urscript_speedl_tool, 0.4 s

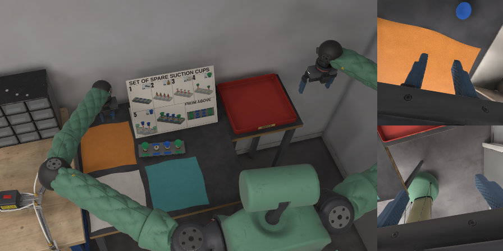R 569 1332 1118, 0 100 0, 96 0 26, 110. L -326 1664 1177, 1 100 -1, 95 -1 31, 40. Base. Camera 2602, 3 82 57, 100 -4 0

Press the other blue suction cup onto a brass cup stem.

speedl(in_tool([0.000, 0.001, 0.000, 0.00, 0.00, 0.00]), a=5) # right
rq_move(0) # right
speedl(in_tool([0.151, 0.033, 0.023, 0.01, 0.00, 0.11]), a=5) # left
rq_move(161) # left
set_base([0.000, 0.000, 0.000])
